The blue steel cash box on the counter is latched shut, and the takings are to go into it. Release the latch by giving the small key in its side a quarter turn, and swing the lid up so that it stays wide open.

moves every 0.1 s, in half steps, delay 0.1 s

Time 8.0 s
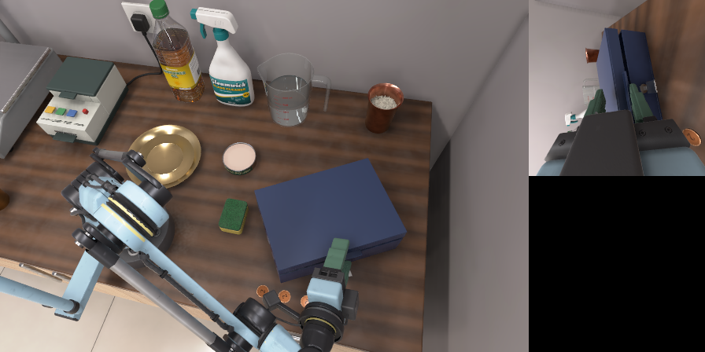C560 R526664304534537587512590457046

R495420516
R493412525500500500485
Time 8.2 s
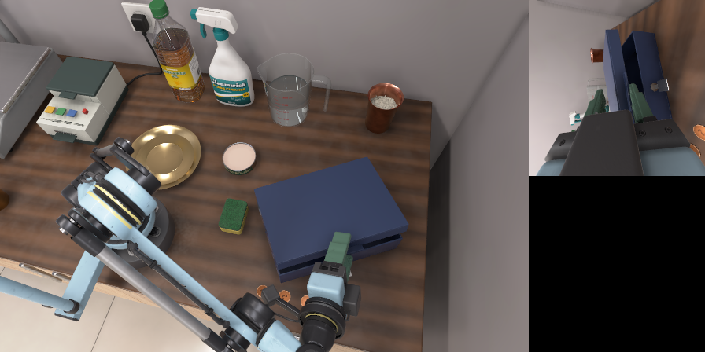C560 R526657305534537587512590457046

R489416537490500497500
R487422546476500492467
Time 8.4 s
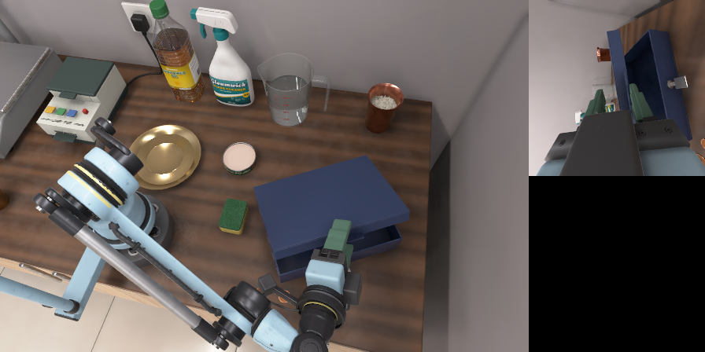C560 R525649308534538586512589456046

R485434552463500489500
R486444555457500487469
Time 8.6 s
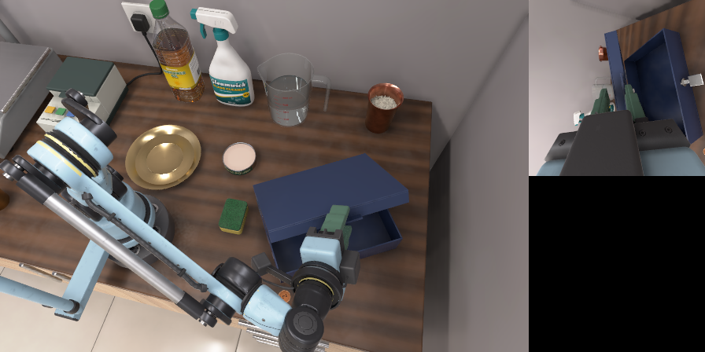C560 R524643311535543583514586450031

R485456556454500487500
R482460559453500486500
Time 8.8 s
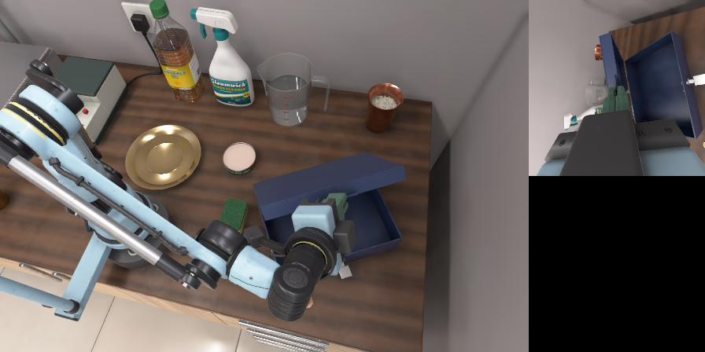C560 R523637316537554576517576438005

R480462568453500486500
R479464577454500487500
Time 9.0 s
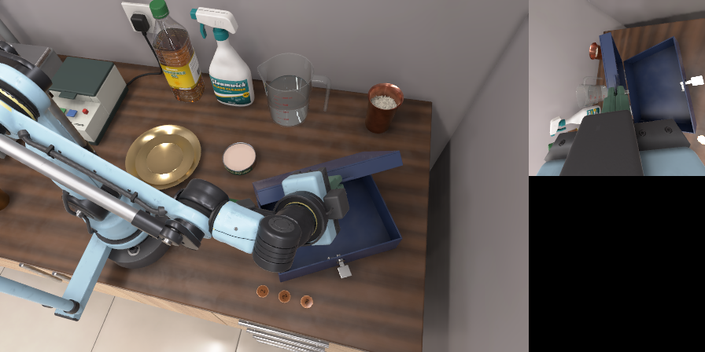C560 R520632324540566563521560423004

R475470585454500487500
R475478589454500487500
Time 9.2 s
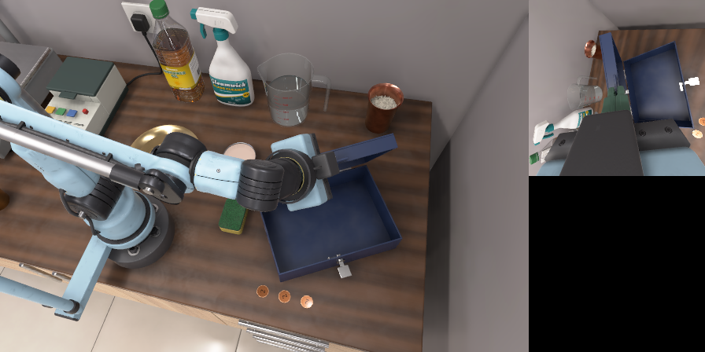C560 R518628331544574551524545414004

R472488592456500489500
R473498590457500490500
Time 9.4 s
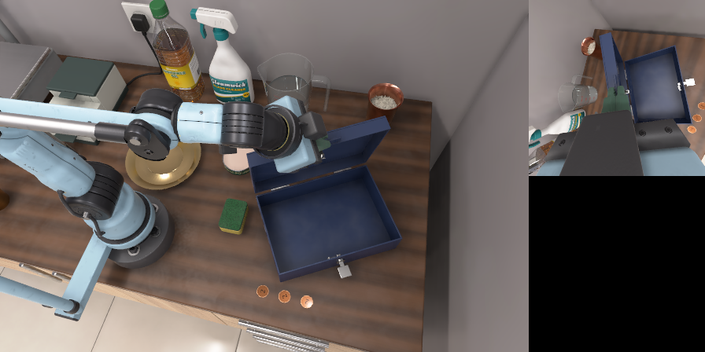C560 R516626340548579538526529408004

R476506580462500491500
R479510567468500493500
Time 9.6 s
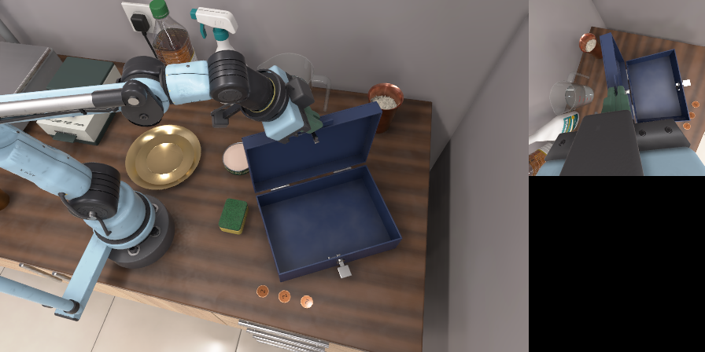C560 R513626349551582525527513404005

R484512551476500495500
R489512534485500496500
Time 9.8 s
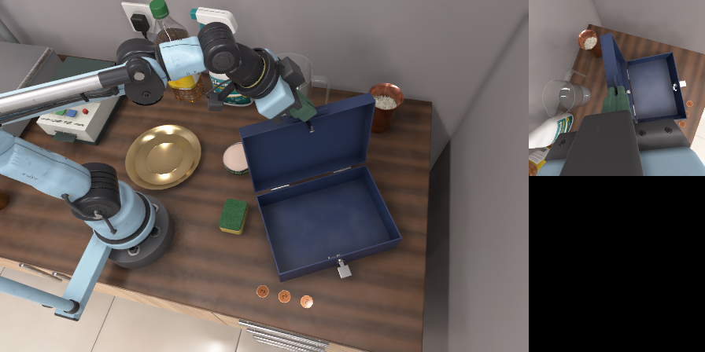C560 R512626355554583516527501404005

R495508519493500500500
hold
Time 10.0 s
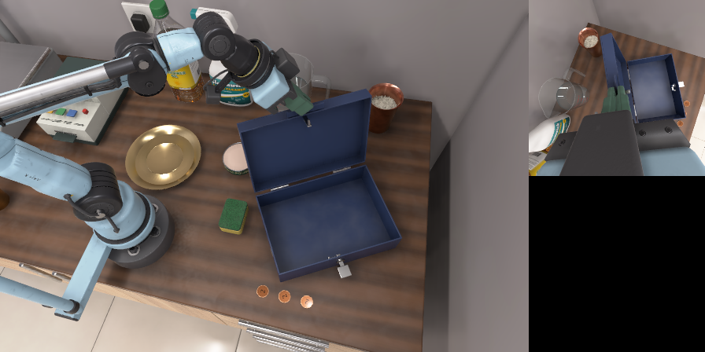C560 R511627358555582512527496404005

hold
R500504500
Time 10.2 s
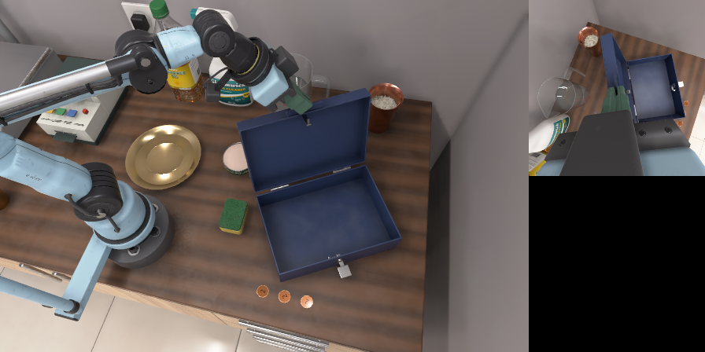C560 R511627359555583512527496404005

hold
R500504500502500501519
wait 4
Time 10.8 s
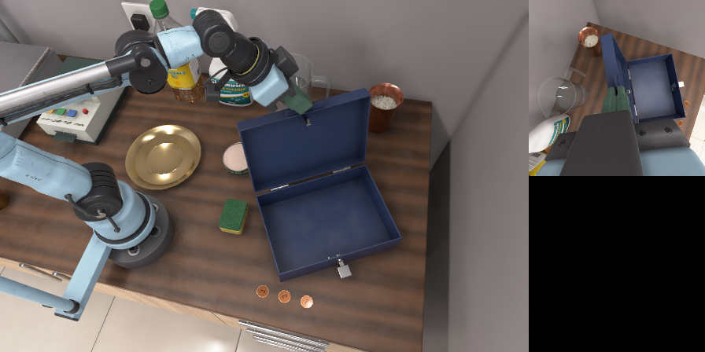C560 R511627359555583512527496404005

hold
hold
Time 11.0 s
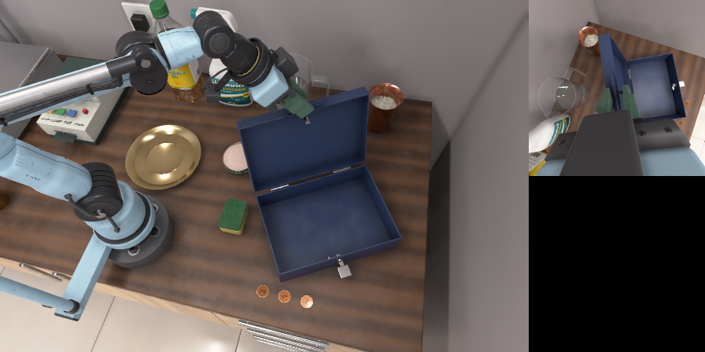C560 R510627359555583512527496404024

hold
R498496499
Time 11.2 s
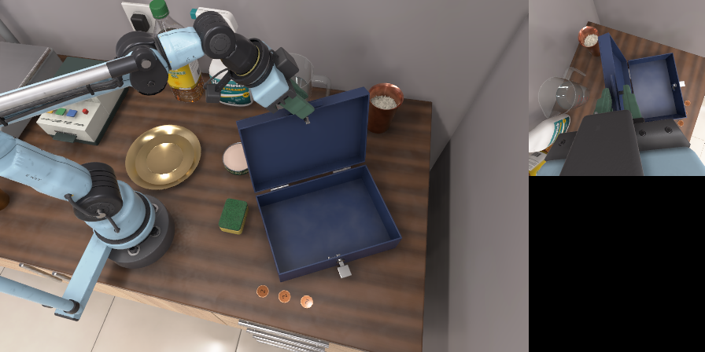C560 R511627359555583512527496404024

R491488498
R485478496500500500531
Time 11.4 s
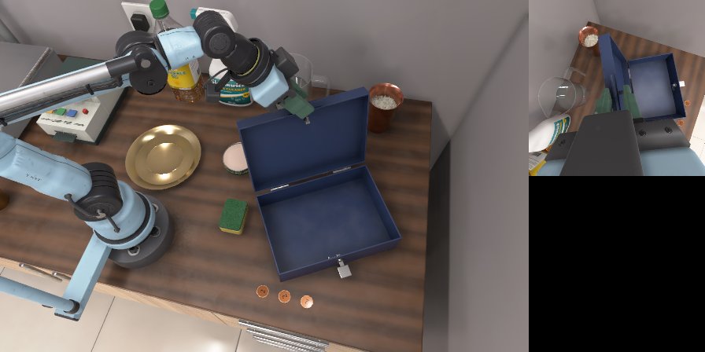C560 R510627358555583512527496404024

R481470495
R475462486503500502540
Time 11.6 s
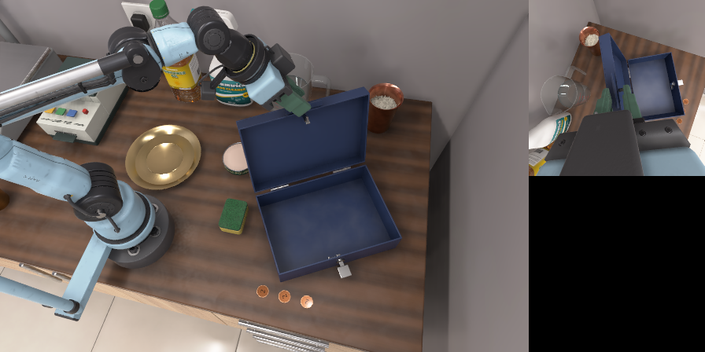C560 R509624358555583512527496404024

R470454474508500503540
R466460456513500503540
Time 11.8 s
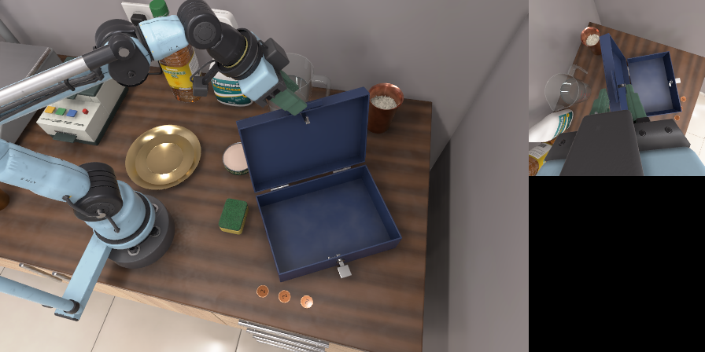C560 R506620356554583513527498404041

R465478440515500504540
R469492436515500504532
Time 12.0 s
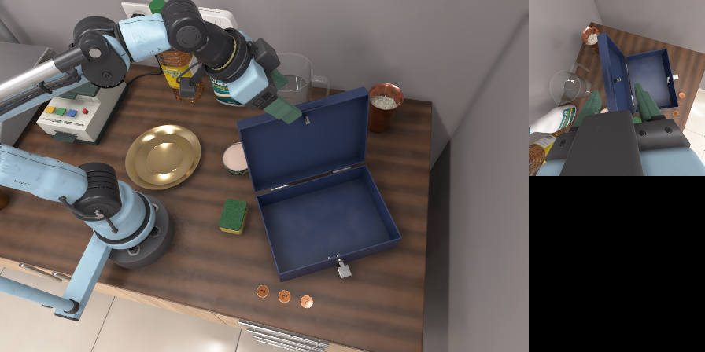C560 R502617352553583518527503404064

R474494445510500503500
R481494463507500500500
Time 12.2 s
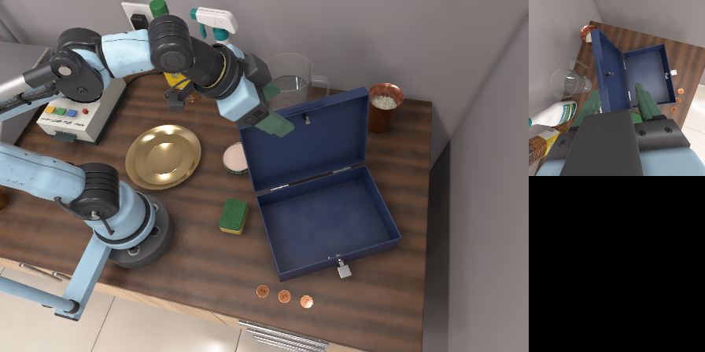C560 R500616347552583521527507404064

R491496483
R498500496502500501500
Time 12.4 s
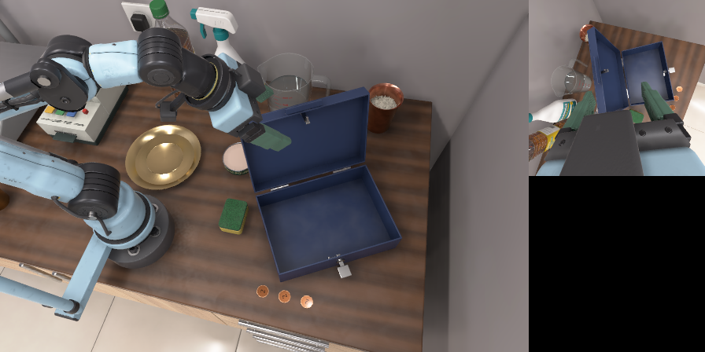C560 R498615342552582524527510404092

R500500500
hold
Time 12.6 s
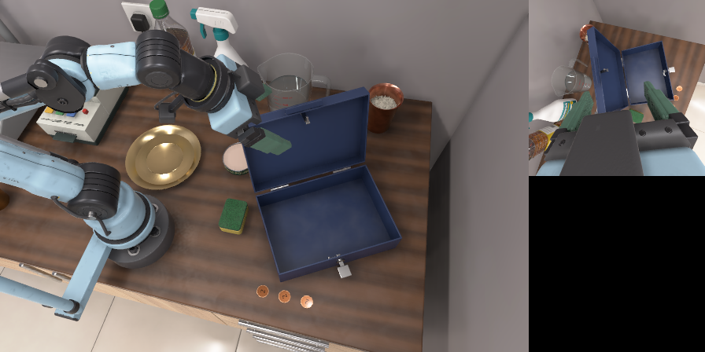C560 R497615342552582524527511404094

hold
hold
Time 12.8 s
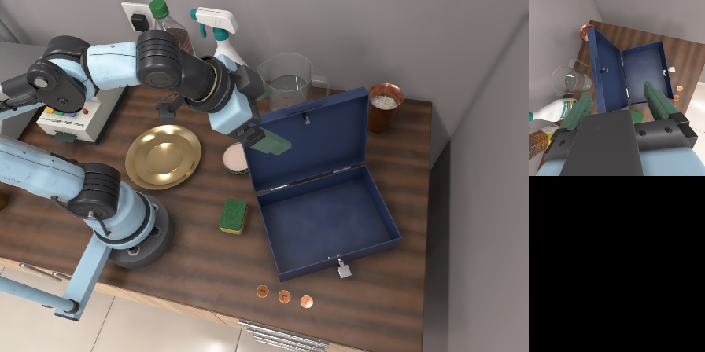C560 R497615342551582524527511404094

hold
hold
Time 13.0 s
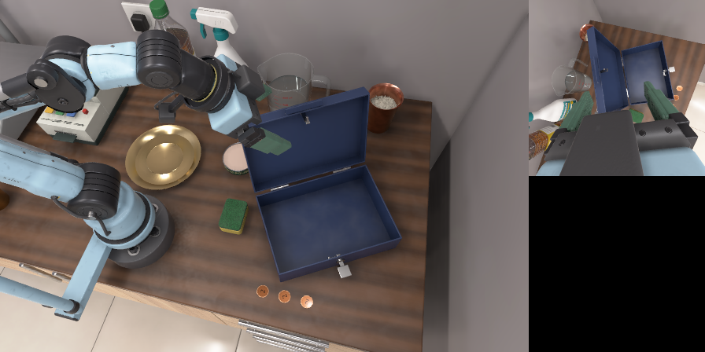C560 R497615342551582524527511404094

hold
hold
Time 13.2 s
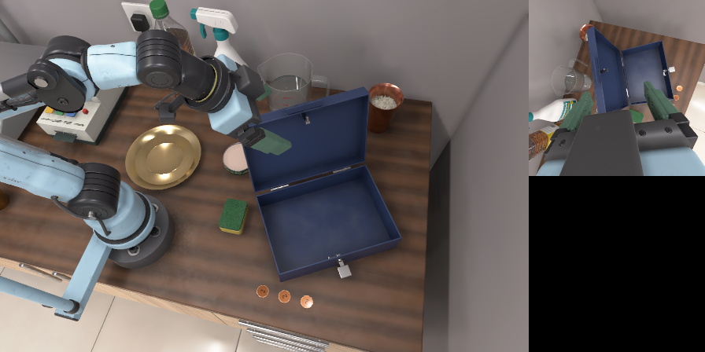C560 R497615342551582524527511404094

hold
hold
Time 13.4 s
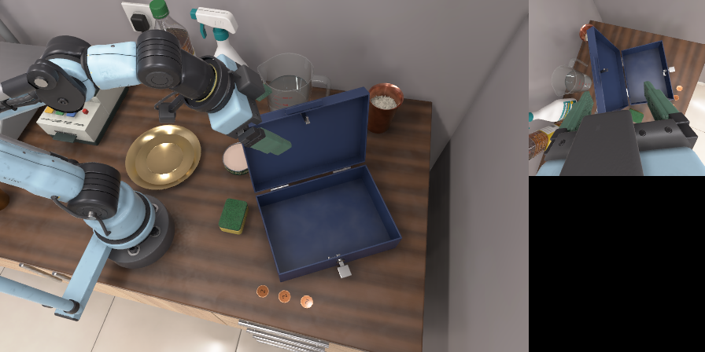C560 R497615342551582524527511404094

done
